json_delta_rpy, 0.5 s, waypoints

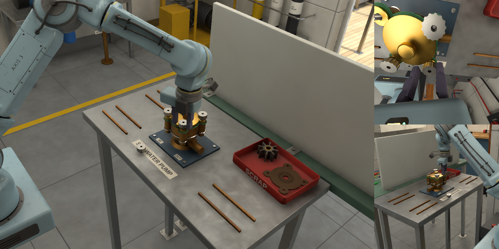R 553 -206 116, 0 0 -100, 35 -94 0, 34. Base. Camera 31 -811 717, 52 61 -60, 78 -63 4

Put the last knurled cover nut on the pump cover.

{"arm": {"position": {"x": -27.6, "y": 32.8, "z": 29.7}, "rotation": {"roll": -0.3, "pitch": 0.1, "yaw": 20.0}}, "base": {"forward": 0.1, "left": 0.0, "turn_left": 0.0}}
